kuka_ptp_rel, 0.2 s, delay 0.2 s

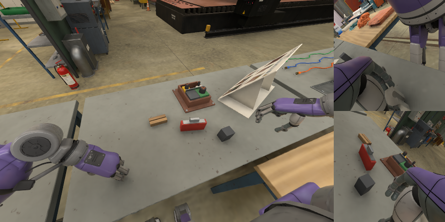R joints 111 131 -97 122 111 -53 -43, 240 -460 142, 0 0 -100, 91 42 0, 47, tips 15 16 124, 24 78 126, 6 78 125, -10 40 66. L joints 62 59 -57 130 94 -74 -58, 280 119 63, 0 0 -100, 46 89 0, 37, tips 15 -19 125, 24 -71 126, 6 -72 126, -10 -40 66. Torso joints 459. Base. Head -19 50. Camera 147 -25 491, 61 -21 -77, -33 -95 0

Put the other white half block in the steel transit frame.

L: GRIP(18.0)
L: SET_thumb({thumb_x 1.2, thumb_y -9.3, thumb_z -4.7})
L: SET_index({index_x -1.2, index_y 6.2, index_z -2.3})
L: SET_middle({middle_x 0.0, middle_y 5.3, middle_z -2.3})
L: SET_ring({ring_x 0.0, ring_y 0.0, ring_z -1.1})
